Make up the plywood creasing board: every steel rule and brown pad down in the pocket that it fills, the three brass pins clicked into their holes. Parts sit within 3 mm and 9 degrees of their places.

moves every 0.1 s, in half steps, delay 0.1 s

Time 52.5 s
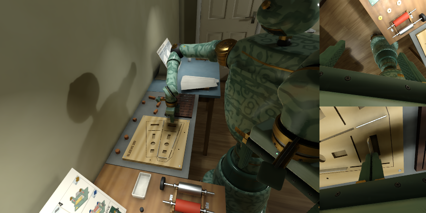C537 R504676441501600501524499597002e518590505 L545582291500600501457499590110e614541276

R489516471
hold
R500504498
hold
hold
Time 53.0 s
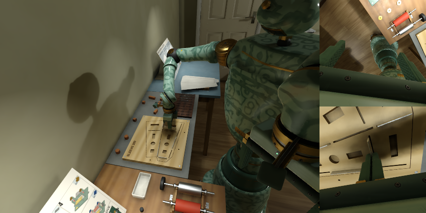C537 R501679434500600500524500597002e514593498 L545582291500600501457499590110e614541276

R500508500
R500518500
R502520500
R502516500
R500512500
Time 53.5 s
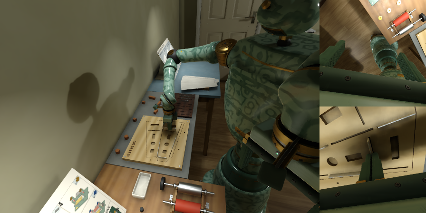C537 R501682433500600500524500597002e513595497 L545582291500600501457499590110e614541276

R500512502
R500514500
R500514500
R500508500
hold
